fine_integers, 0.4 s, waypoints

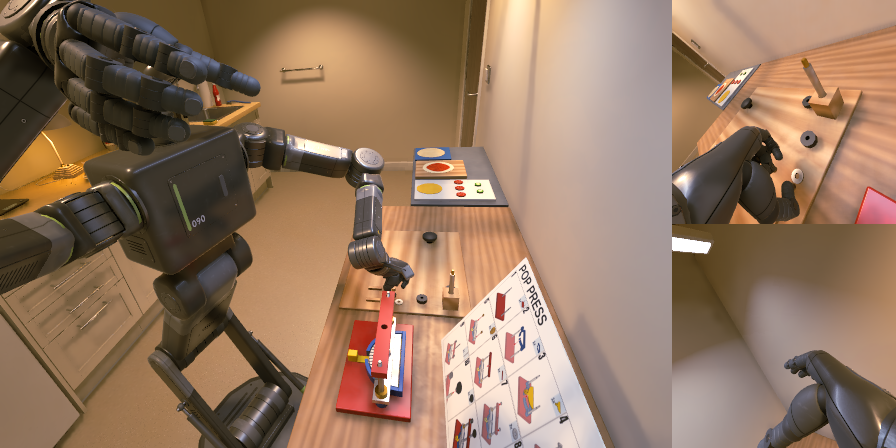R 491 -272 685, 85 35 -39, 45 -88 18, 96, tips 15 -12 123, 21 106 124, 4 106 125, -13 107 122, -28 104 102. L 419 246 41, 0 1 -100, -22 -97 -1, 19, tips 17 -23 107, 17 -71 108, 6 -44 74, -10 -40 66, -21 -39 60. Base. Camera 693 -460 716, -47 73 -50, 87 49 -10
49148,-27220,68502,-24277,-7404,-16690,9600,1494,-1204,12306,2112,10564,12424,394,10632,12533,-1255,10667,12163,-2816,10435,10223,41949,24619,4093,-31155,3505,-38,1869,1654,-2346,10675,1711,-7055,10795,623,-4374,7425,-985,-4019,6610,-2145,-3891,5973,0,0,0

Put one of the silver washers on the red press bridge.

49189,-27221,68485,-24272,-7396,-16689,9600,1492,-1200,12307,2113,10562,12425,393,10631,12533,-1256,10666,12164,-2816,10434,10224,41982,24471,504,-31158,3521,-7,1897,1640,-2340,10675,1711,-7069,10801,624,-4379,7431,-989,-4047,6650,-2117,-3965,5931,1,-6,-1
